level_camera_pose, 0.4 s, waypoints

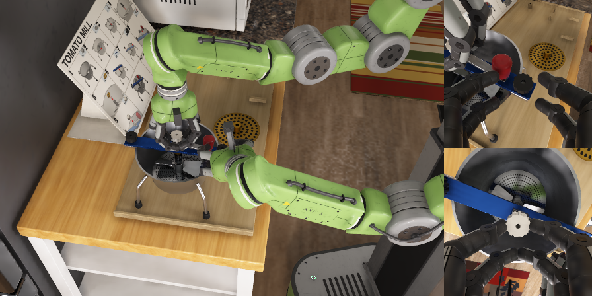R -97 805 714, 0 100 0, 97 0 23, 22, tips 19 -18 146, 18 19 146, -18 5 142, -18 -6 142. L 2 820 691, -21 60 77, 96 0 27, 44, tips 18 30 146, 18 -30 147, -18 -30 146, -18 30 146. Base. Camera 1003, 0 76 65, 100 0 0
R476701429500600500597500523022t500500500i500500500m500500500r500500500 L501705423479560577596500527044t500500500i500500500m500500500r500500500 B500500500

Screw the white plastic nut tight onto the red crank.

R473701429500600500593499463007t500512496i500480493m500496498r500505498 Lt500501500i500499500m500500501r500500501
